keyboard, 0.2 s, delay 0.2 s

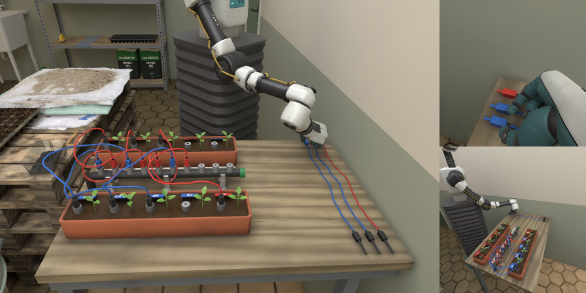R 336 554 932, -2 83 56, 100 0 2, 9, tips 15 30 124, 15 64 126, 6 43 74, -10 40 66, -21 39 60. Base. Camera 586, 1 53 85, 100 -1 0

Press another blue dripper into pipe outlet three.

> f5 w4
